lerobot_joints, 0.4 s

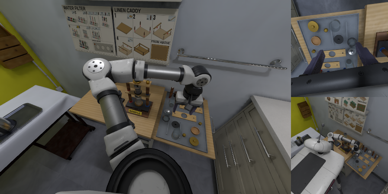R joints -38 107 82 127 71 86 98, 567 -174 234, -1 0 -100, 12 99 0, 77. Torso joints 682. Base. Head 4 47. Camera 250 6 673, 68 5 -73, 7 -100 0
{"j1.pos": -38.3, "j2.pos": 107.4, "j3.pos": 82.4, "j4.pos": 126.8, "j5.pos": 70.8, "j6.pos": 85.5, "j7.pos": 98.2, "grip.pos": 70, "t1.pos": 682.0, "forward.pos": 0.0, "left.pos": 0.0, "turn_left.pos": 0.0, "pan.pos": 4.0, "tilt.pos": 47.0}

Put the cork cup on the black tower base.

{"j1.pos": -17.9, "j2.pos": 107.3, "j3.pos": 89.6, "j4.pos": 114.9, "j5.pos": 73.6, "j6.pos": 82.9, "j7.pos": 85.2, "grip.pos": 70, "t1.pos": 682.8, "forward.pos": -0.2, "left.pos": 0.2, "turn_left.pos": 0.0, "pan.pos": 4.0, "tilt.pos": 46.9}
